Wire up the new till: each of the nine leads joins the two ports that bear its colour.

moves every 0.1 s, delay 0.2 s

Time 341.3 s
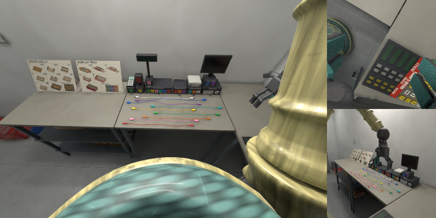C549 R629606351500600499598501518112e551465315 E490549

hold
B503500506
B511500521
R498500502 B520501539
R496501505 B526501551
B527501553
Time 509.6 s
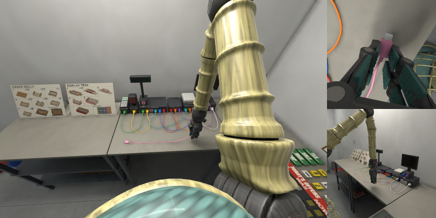C542 R555675373505600500520499402017e545498364 E473542

R449496533500477501500e469502497
R448495533500476500500e473503497
R448496534501476500500e476504498
R448496534501477501500
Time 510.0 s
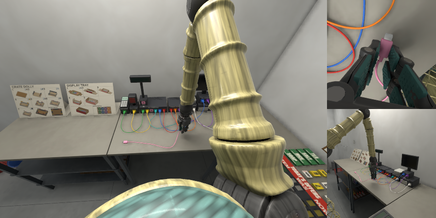C542 R536674386505600501550498413017e530498362 E473542

R448496534500477501500
R448496534500476501500
R448498534501476501500
R448499534501476501500
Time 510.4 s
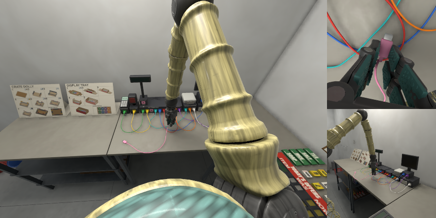C542 R510672403504600502580498440017e518502362 E473542

R449499534500477501500
R451499533500477501500
R456500529501479501500
R462502525501482501500
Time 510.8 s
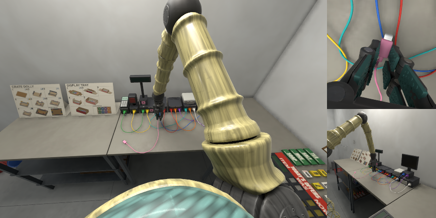C542 R487672418502600503596499473017e514510366 E473542

R476509520501486500500
R489517517501488500500e504524515
R496520514500492501500e507523515
R500518511500496501500e503519511
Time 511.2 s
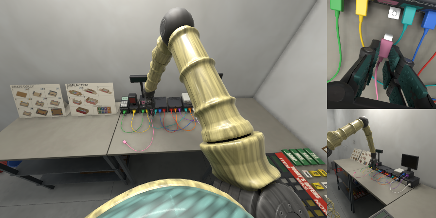C542 R473675429501600504600499499017e512519371 E473542

R500510506e500510505
Re500503501
hold
hold
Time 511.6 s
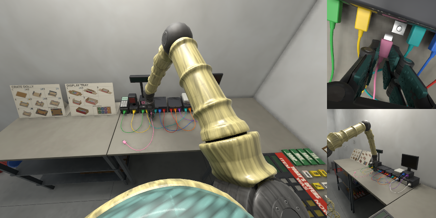C542 R473681433500600504600500505017e513524374 E473542

hold
R499501504
R499500508
R500500510
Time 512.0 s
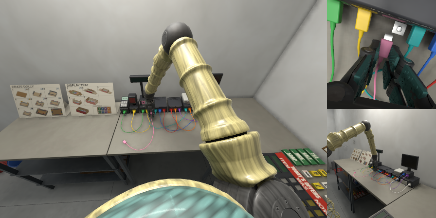C542 R473681433500600504600500505017e513524374 E473542

R500500509
R499499507
R499499506
R499499506
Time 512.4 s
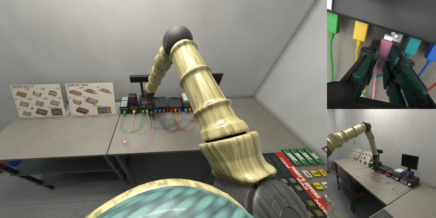C542 R472681437500600504600500505017e514527375 E473542

R499499506
R500500508
R500500509
R500500510
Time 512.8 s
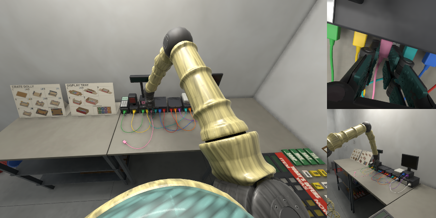C542 R472681439500600503600500505017e514528377 E473542

R500500510
R500500508
R500500508502500500500
R500501503
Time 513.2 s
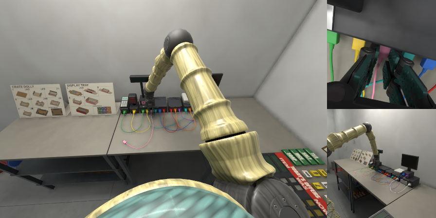C542 R472681441500600503600499505017e515530378 E473542

R500500498
R500500497
hold
hold
